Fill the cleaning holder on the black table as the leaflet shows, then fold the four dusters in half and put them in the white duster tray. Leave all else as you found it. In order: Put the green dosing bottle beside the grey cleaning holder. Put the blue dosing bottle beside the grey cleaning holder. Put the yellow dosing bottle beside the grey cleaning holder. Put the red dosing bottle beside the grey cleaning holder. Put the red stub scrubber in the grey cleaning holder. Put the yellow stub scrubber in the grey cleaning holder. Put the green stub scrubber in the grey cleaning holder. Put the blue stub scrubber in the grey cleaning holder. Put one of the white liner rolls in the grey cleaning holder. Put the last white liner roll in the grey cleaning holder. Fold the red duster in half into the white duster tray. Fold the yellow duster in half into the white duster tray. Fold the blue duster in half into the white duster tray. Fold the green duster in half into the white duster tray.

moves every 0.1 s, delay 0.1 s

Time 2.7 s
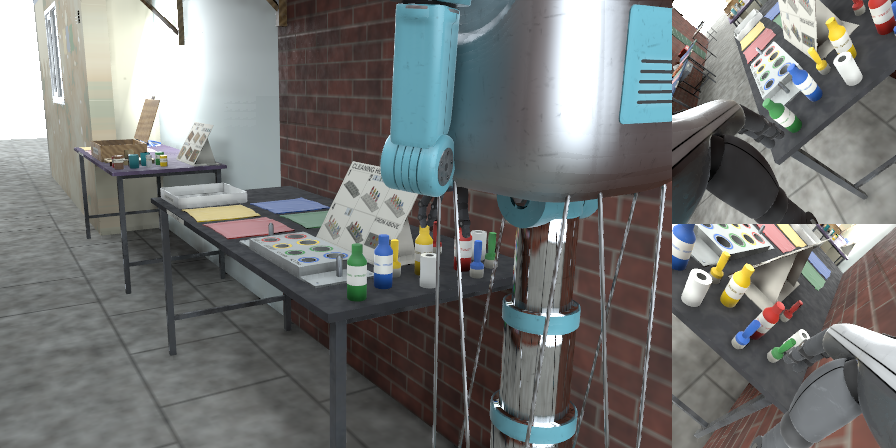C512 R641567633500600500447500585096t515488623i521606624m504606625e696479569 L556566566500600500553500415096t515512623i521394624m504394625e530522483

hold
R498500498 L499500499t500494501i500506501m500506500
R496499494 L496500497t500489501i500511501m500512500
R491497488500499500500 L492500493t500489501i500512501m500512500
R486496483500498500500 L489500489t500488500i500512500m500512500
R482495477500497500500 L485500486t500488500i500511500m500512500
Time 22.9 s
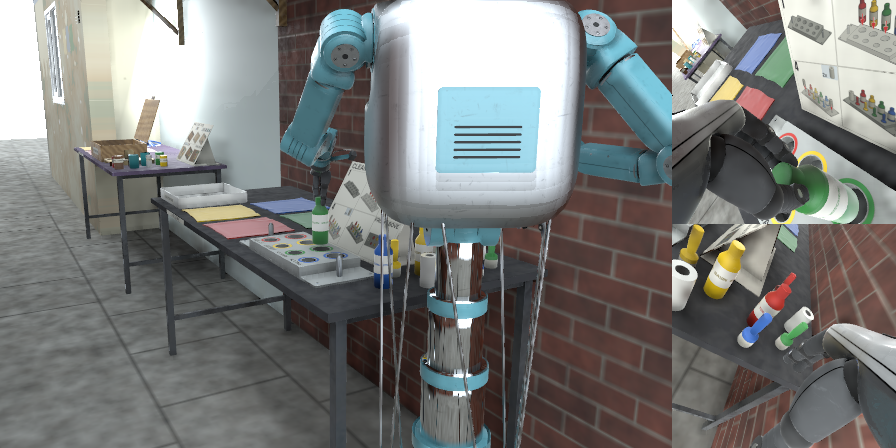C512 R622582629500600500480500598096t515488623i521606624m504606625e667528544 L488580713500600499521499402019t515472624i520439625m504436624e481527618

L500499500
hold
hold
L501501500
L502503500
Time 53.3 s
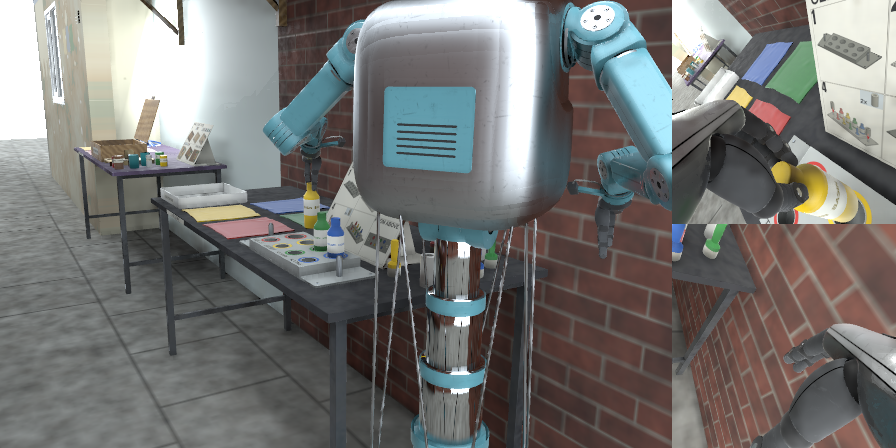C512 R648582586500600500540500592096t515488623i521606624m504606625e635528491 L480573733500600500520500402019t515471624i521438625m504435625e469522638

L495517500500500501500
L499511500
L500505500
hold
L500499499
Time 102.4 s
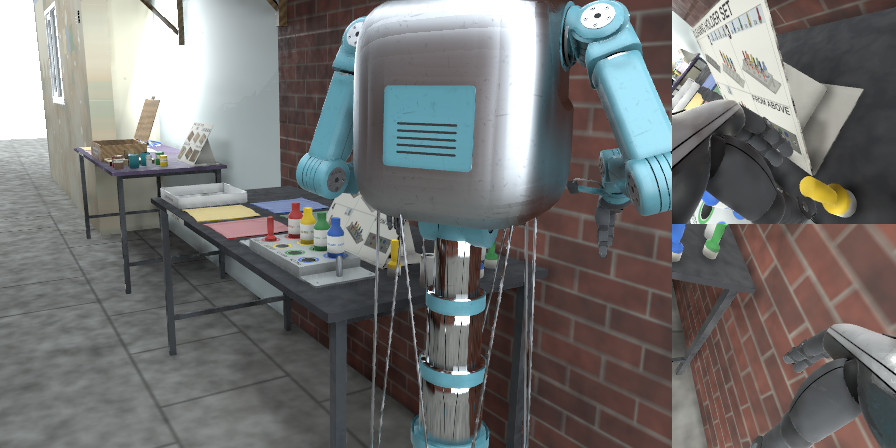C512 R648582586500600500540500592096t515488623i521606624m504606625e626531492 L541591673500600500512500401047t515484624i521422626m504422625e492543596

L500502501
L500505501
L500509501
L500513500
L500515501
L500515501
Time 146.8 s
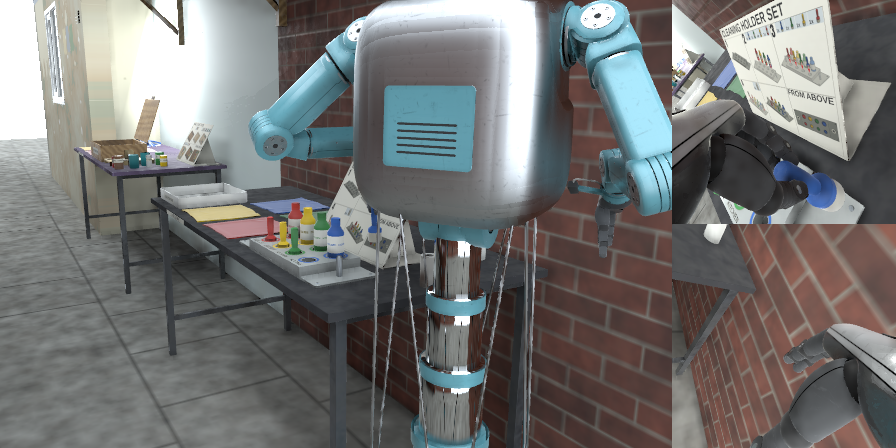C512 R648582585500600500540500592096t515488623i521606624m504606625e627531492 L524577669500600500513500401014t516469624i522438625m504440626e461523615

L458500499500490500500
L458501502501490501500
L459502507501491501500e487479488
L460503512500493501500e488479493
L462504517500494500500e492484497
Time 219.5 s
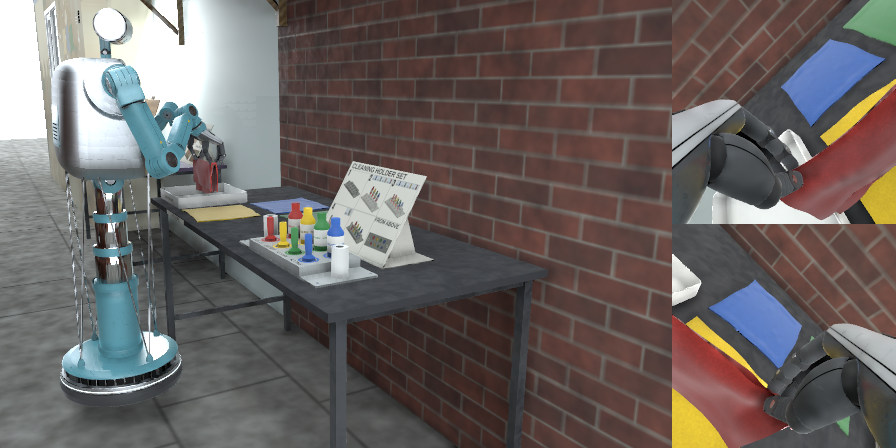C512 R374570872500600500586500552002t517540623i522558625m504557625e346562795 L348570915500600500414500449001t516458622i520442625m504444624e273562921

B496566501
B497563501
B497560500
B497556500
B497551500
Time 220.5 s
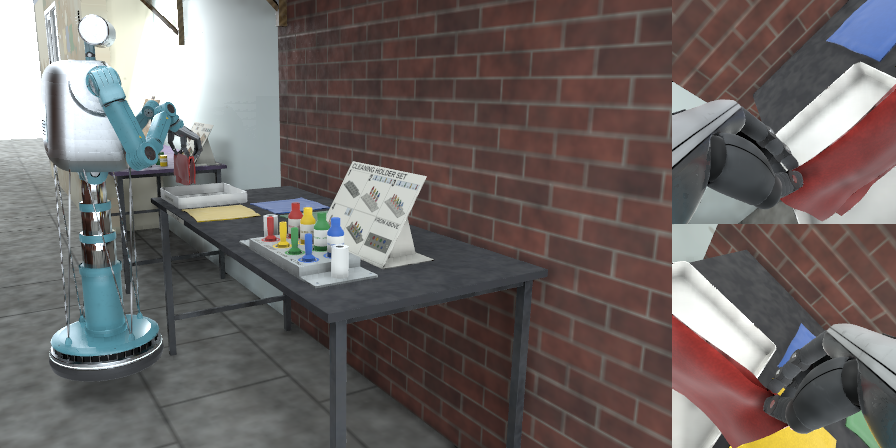C512 R341570922500600500586500552002t517540623i522558625m504557625e312562847 L315570964500600500414500449001t516458622i520442625m504444624e238562973

B499516500
B500509500
hold
hold
hold
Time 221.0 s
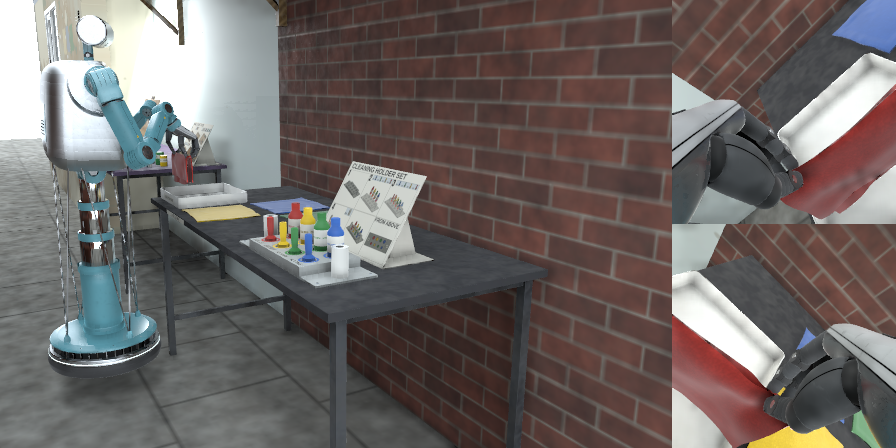C512 R338570927500600500586500552002t517540623i522557625m504557625e308562853 L312570969500600500414500449001t516458622i520442625m504444624e234562979

hold
hold
hold
hold
hold
hold
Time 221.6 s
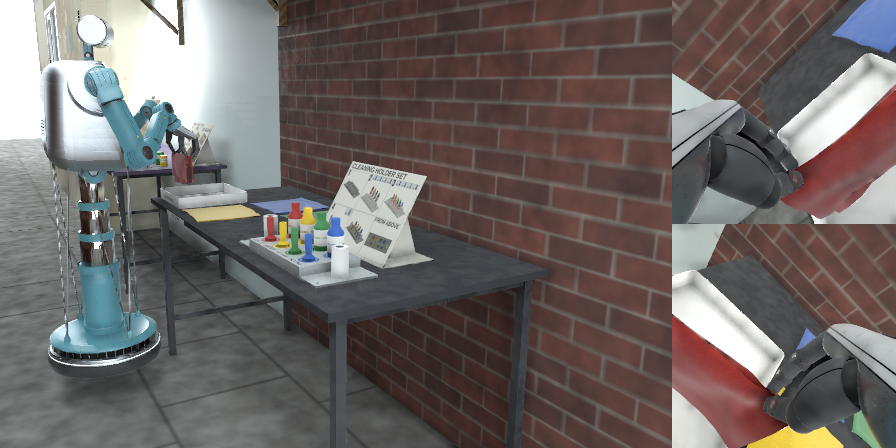C512 R338570926500600500586500552002t517540623i522557625m504557625e308562853 L312570969500600500414500449001t516458622i520442625m504444624e234562979

hold
hold
R500502500 L500502500
R500504501 L500504501
R500506502 L500506502
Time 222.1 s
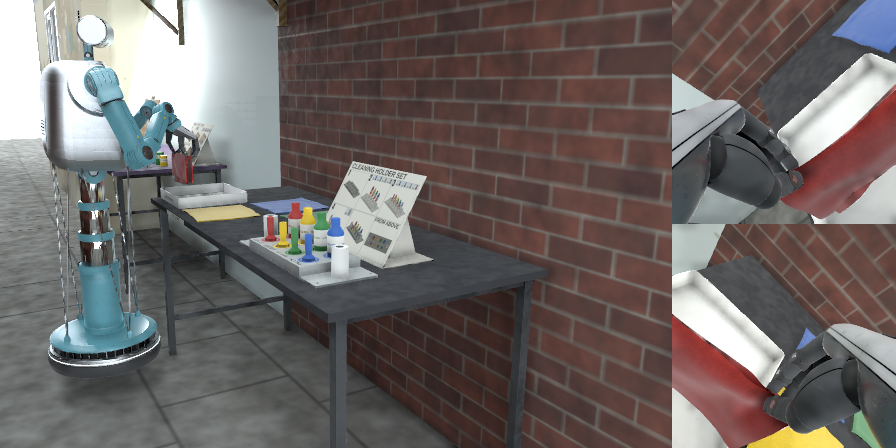C512 R338571927500600500586500552002t517540623i522557625m504557625e308562853 L312571969500600500414500449001t516458622i520442625m504444624e234562979

R500508502 L500508503
R500511503 L501511503
R500514503500501500500 L501514504
R501515504 L501515504
R501515504 L501515504500501500500
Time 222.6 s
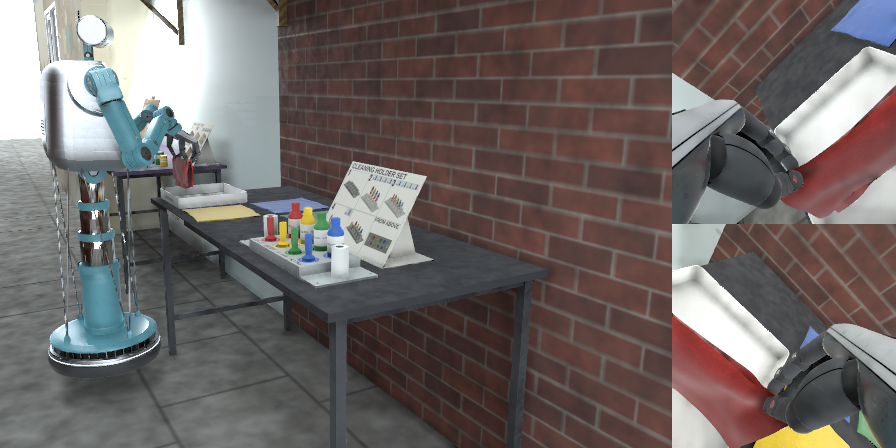C512 R338576928500600500586500551002t517540623i522557625m504557625e306563852 L313576971500600500414500449001t516458622i520442625m504444624e231563979

R501515504 L502516505
R502516504 L503516505
R503515505500501500500 L504515505
R505514505 L505514505
R506514505 L506514505
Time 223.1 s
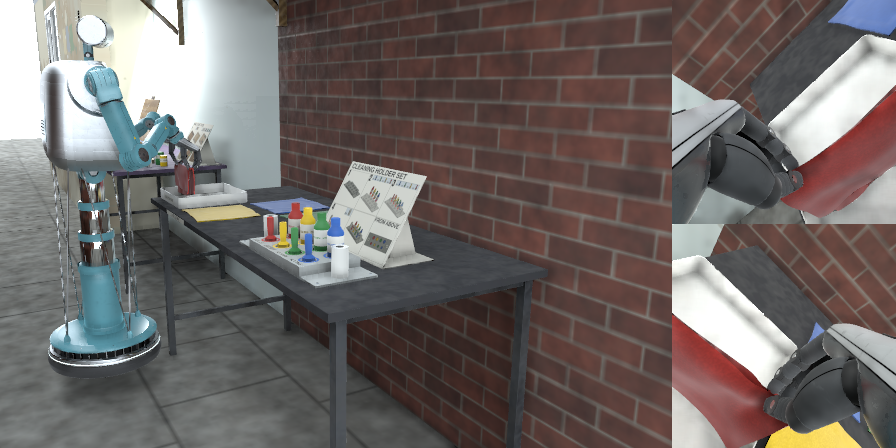C512 R339584930500600500586500550002t517540623i522557625m504557625e304564851 L314584973500600500414500450001t516458622i520442625m504444624e227563980

R508513506 L507514505
R509512506 L509512505
R510512506 L510511506
R510512505 L510512506
R510511505 L510512506
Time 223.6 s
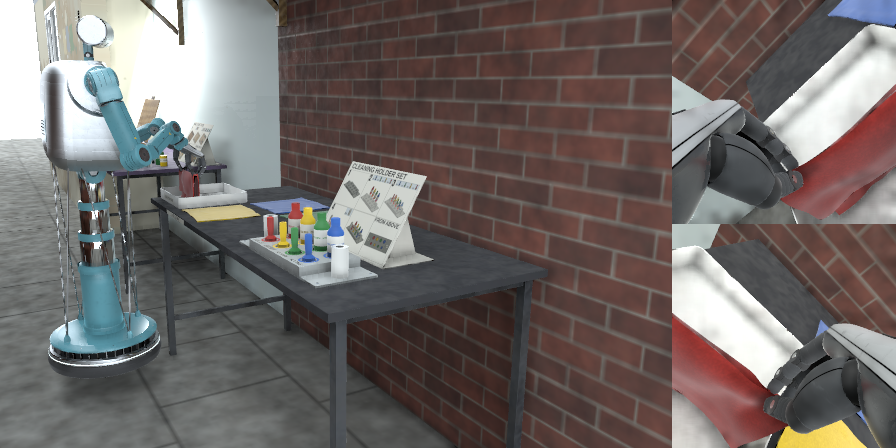C512 R343592933500600500587500550002t517540623i522557625m504557625e304563853 L318591976500600500414500450001t516458622i520442625m504444624e228563980

R510510506 L510511506
R510511506501500499500 L510510506501500499500
R511511506e506498502 L511510506
R511510506501500499500e512495501 L511510506500500498500
R511510506501500499500e514494500 L511510506
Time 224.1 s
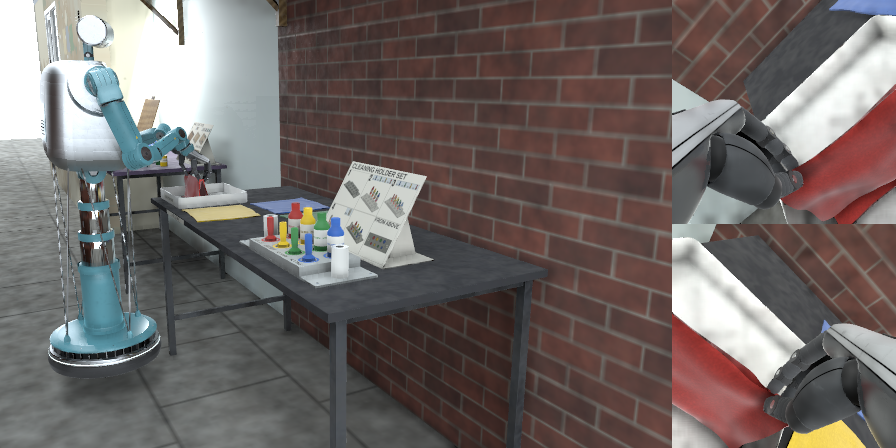C512 R349598937501600500587499550002t517540623i522557625m504557625e306563855 L324598980500600501414501450001t516458622i520442625m504444624e231562980

R511510506501500498500e510495502 L511510506501500499500
R510510506 L511510506501500499500
R511509506501500499500 L510510506501500499500
R511510506 L511510506501500498500
R511510506501500499500 L511510506
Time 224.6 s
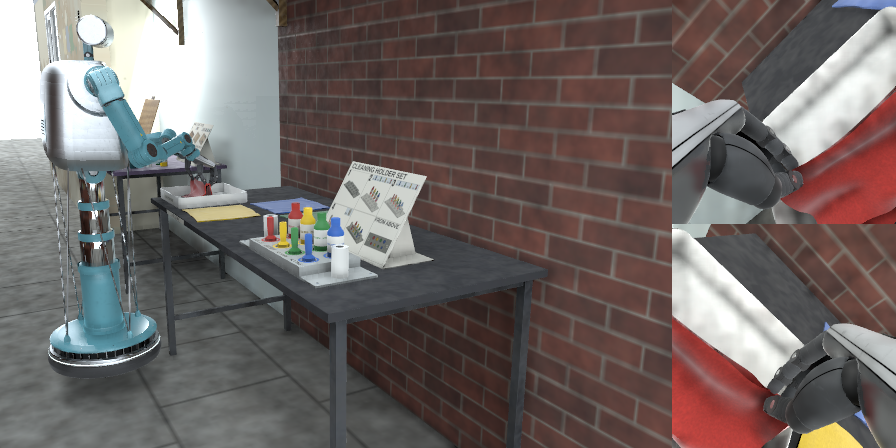C512 R355603940503600501587497550002t517540623i522558626m504557625e311560857 L330603983502600502414503450001t516458622i520442625m504444624e235561980

R511509506501500498500 L511510506
R511509506 L511510507501500499500
R511509507501500499500 L511509507501500498500
R511509507501500498500 L511509507501500498500
R512509507501500498500 L512508507501500498500
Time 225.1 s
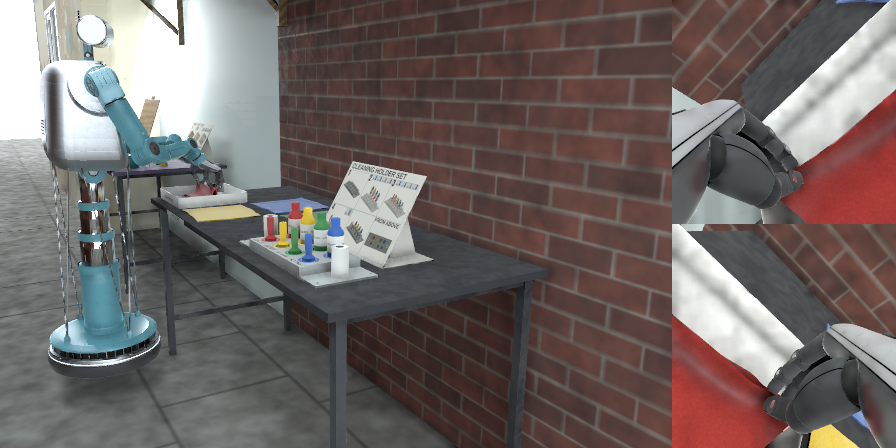C512 R361608944505600503587495550002t517540623i522558626m504557625e312559861 L336609987505600503414505450001t516458622i520442625m504444624e240560979

R512508507501500498500 L512508507501500498500
R512507507501500498500 L512508507501500498500
R512508507501499498500 L512508507501500498500
R512508506502500498500 L512508507501500498500
R512507507502500498500 L512507507501500498500
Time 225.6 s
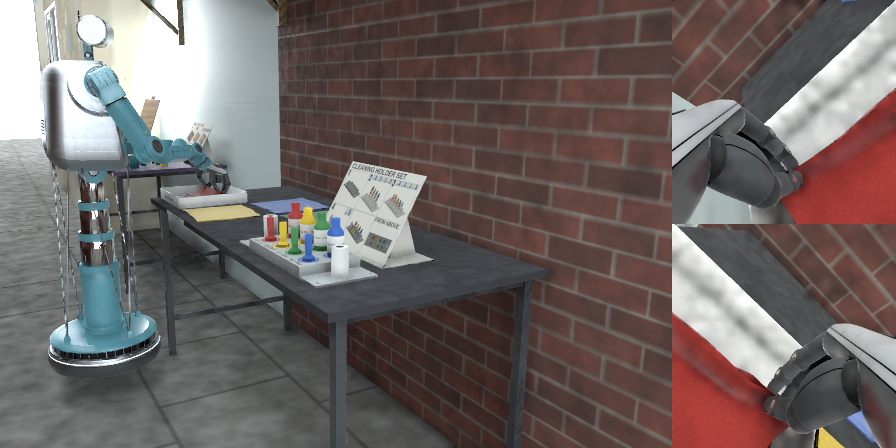C512 R368613947508600504586491550002t517540623i522558626m504557625e314557866 L343613990508600504414509450001t516458622i520441625m504444624e245559978

R512507507501500498500 L513506507501500498500
R513506507501500498500 L513507507501500498500
R512506507 L512506507501500498500
R512505507501500499500 L511505506
R510504506 L510504506
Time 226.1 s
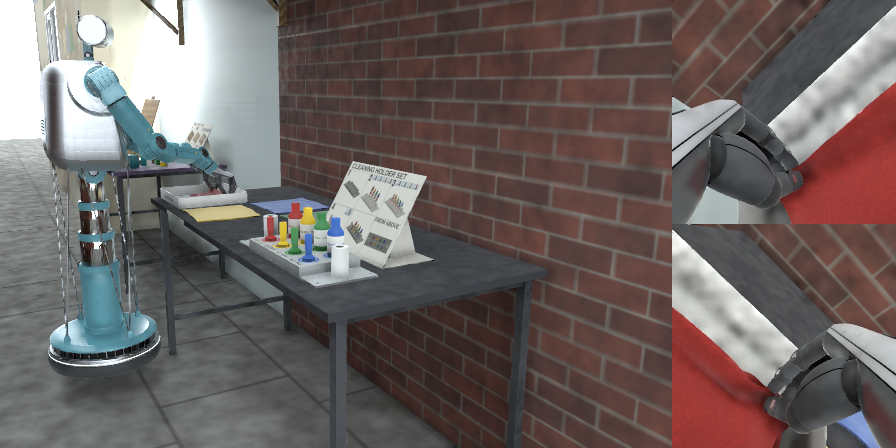C512 R375617951511599506586487550002t517540623i522558626m504557625e316554873 L350617994511599506414513450001t516458622i520441625m504444624e252556977

R508503505 L508503505501500499500
R506503503500500499500 L506502503
R504501502 L504501503
L502501502
hold
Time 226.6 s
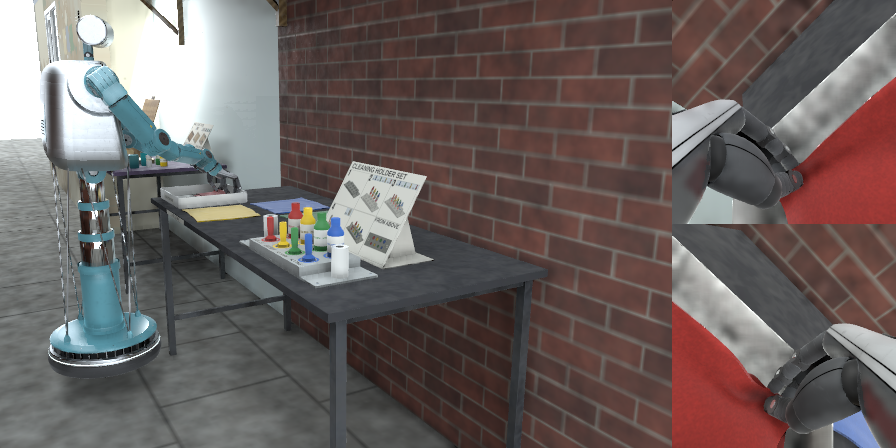C512 R379618954512599507586486550002t517540623i522558626m504557625e318551878 L354618997512599507414514451001t517458622i520441625m504444624e257553977

hold
hold
hold
R501501500
R501501499
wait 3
Rt501519492i498485493m500494497 Lt501483493i501515494m501504498
Rt500506497i499494497m500501499 Lt500496498i501506498m501498500
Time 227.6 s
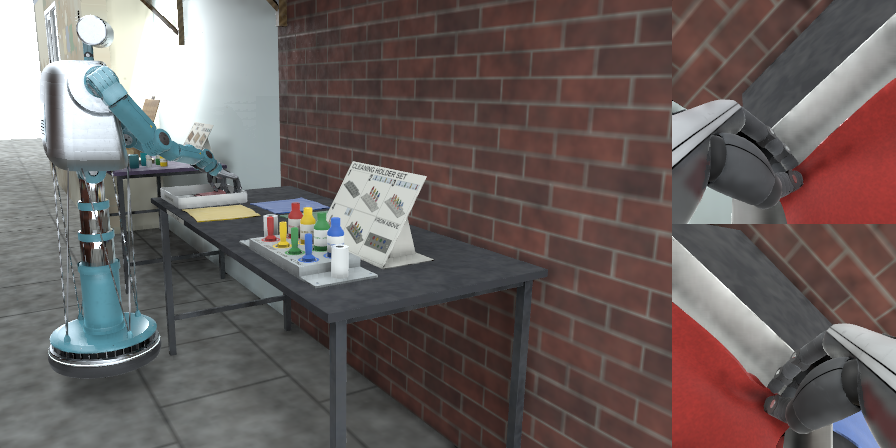C512 R379619954512599507586486550002t517540623i522558626m504557625e318551878 L354619997512599507414514450001t517458622i520441625m504444624e258553977

Rt499492500i499505499m500508500 Lt499510501i501495500m500492501
Rt499486502i500509500m500510501 Lt498515502i500491500m500490501
Rt499485502i500510500m500509501 Lt497517502i500490500m500491501
Ri500506500m500505500 Lt499510501i500494500m500496500
Rt500497500i500502500m500501500 Lt500503500i500499500m500499500
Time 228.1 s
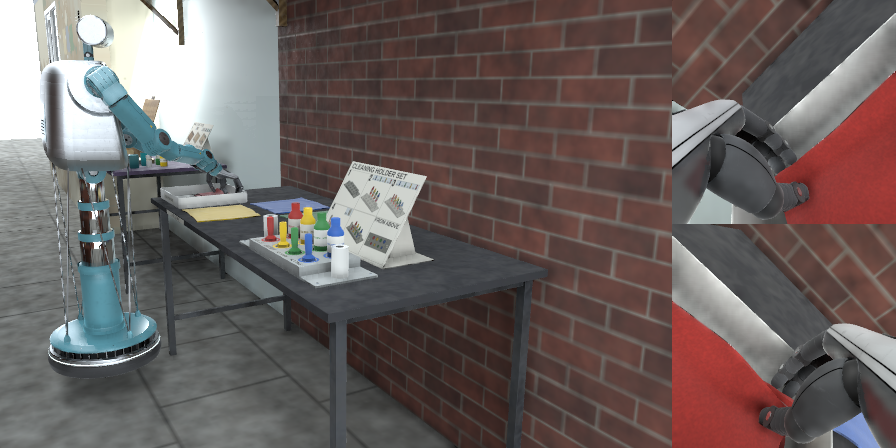C512 R379619954512599507586486550025t515527624i521567625m504567626e318551878 L354619997512599507414514450025t515473624i521433625m504433625e258553977

hold
Ri500499500
Ri500499500
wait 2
R500497500 L500497500
R499494500 L500494499
